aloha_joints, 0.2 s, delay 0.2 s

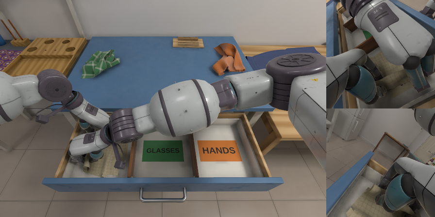R joints 108 17 -108 115 48 -27 25, 462 271 36, 2 25 -97, -2 97 25, 2, tips 22 48 151, 30 70 153, 6 71 153. L joints 106 67 -94 117 91 -60 -43, 562 266 40, 0 26 -97, 0 97 26, 3, tips 22 -48 151, 30 -70 153, 5 -73 153. Torso joints 380. Base. Head 0 50. Camera 230 0 599, 64 0 -77, 0 -100 0
[1.852, 1.167, -1.647, 2.049, 1.594, -1.046, -0.754, 0.03, 0.022, -0.048, 0.151, 0.030, -0.070, 0.153, 0.005, -0.073, 0.153, 1.888, 0.302, -1.878, 1.999, 0.840, -0.467, 0.437, 0.01, 0.022, 0.048, 0.151, 0.030, 0.070, 0.153, 0.006, 0.071, 0.153, 0.380, 0.000, 0.000, 0.000, -0.001, 0.874]

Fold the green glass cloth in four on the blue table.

[1.852, 1.166, -1.647, 2.048, 1.595, -1.046, -0.754, 0.26, 0.021, -0.032, 0.153, 0.030, -0.084, 0.154, 0.005, -0.082, 0.154, 1.888, 0.302, -1.878, 1.998, 0.839, -0.467, 0.437, 0.26, 0.021, 0.032, 0.153, 0.030, 0.084, 0.154, 0.006, 0.083, 0.154, 0.380, 0.000, 0.000, 0.000, -0.001, 0.873]
